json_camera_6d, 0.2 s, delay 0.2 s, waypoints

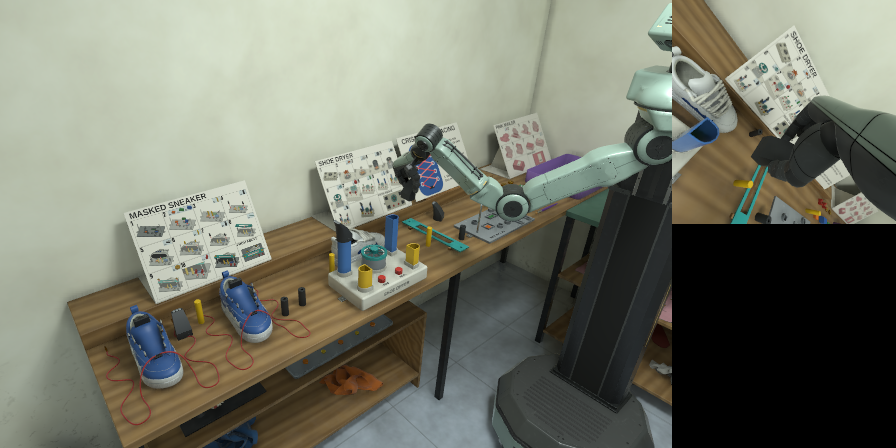R 270 -140 1652, 29 73 62, -61 -37 71, 22, tips 22 27 148, 20 82 150, 8 54 76, -13 52 67. Base. Camera 952, -1 -88 -47
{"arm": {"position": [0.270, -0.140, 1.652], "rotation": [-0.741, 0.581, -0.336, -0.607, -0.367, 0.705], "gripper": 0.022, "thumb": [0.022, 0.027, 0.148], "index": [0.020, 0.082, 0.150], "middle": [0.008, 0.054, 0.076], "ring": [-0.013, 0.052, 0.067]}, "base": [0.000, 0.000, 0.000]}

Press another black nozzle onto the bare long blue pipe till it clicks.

{"arm": {"position": [0.213, -0.103, 1.594], "rotation": [-0.759, 0.565, -0.322, -0.586, -0.378, 0.717], "gripper": 0.007, "thumb": [0.023, 0.064, 0.136], "index": [0.027, 0.046, 0.136], "middle": [0.008, 0.053, 0.076], "ring": [-0.013, 0.052, 0.068]}, "base": [0.000, 0.000, 0.000]}
